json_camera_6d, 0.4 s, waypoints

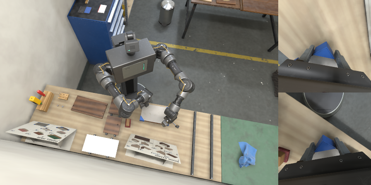R 49 126 1540, -1 40 92, 82 -52 24, 65. L 251 282 1474, -1 40 92, -82 52 -24, 68. Base. Camera 1518, 1 -40 -92
{"right": {"position": [0.049, 0.126, 1.540], "rotation": [-0.570, -0.756, 0.323, 0.822, -0.519, 0.236], "gripper": 0.065}, "left": {"position": [0.251, 0.282, 1.474], "rotation": [0.575, 0.754, -0.318, -0.818, 0.524, -0.237], "gripper": 0.068}, "base": [0.000, 0.000, 0.000]}

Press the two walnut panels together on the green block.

{"right": {"position": [0.049, 0.125, 1.541], "rotation": [-0.572, -0.754, 0.324, 0.820, -0.520, 0.238], "gripper": 0.076}, "left": {"position": [0.253, 0.283, 1.474], "rotation": [0.576, 0.752, -0.320, -0.817, 0.524, -0.239], "gripper": 0.076}, "base": [0.000, 0.000, 0.000]}
